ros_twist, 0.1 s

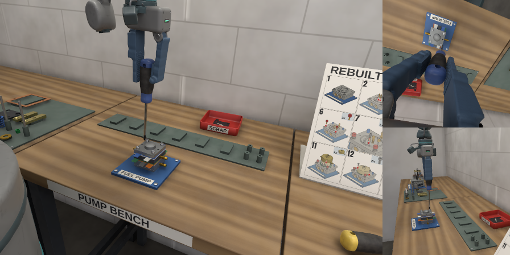R 442 -112 220, 0 3 -100, 3 100 3, 31. Base. Camera -52 -417 372, 85 30 -43, 36 -93 7

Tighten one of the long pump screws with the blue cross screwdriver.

twist: {linear: {x: 0.001, y: 0.007, z: 0.000}, angular: {x: 0.00, y: 0.00, z: 0.00}}
gripper: {position: 0.023}
cmd_vel: {linear: {x: 0.000, y: 0.000}, angular: {z: 0.00}}
